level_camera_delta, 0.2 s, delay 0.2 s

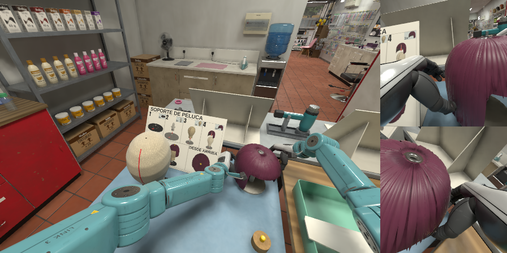R 374 527 486, -18 98 -4, -12 2 99, 60, tips 11 9 124, 20 84 125, 4 84 125. L 201 532 478, 60 75 28, 6 30 -95, 62, tips 11 -7 124, 21 -84 126, 4 -85 125. Base. Head 6 34. Camera 633, 0 56 83, 100 0 0

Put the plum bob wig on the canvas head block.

R496474500500500501499t510500501i502500500m500501499 L504472499500500499485t505494501i500502500m500502500 B500500500 E500501
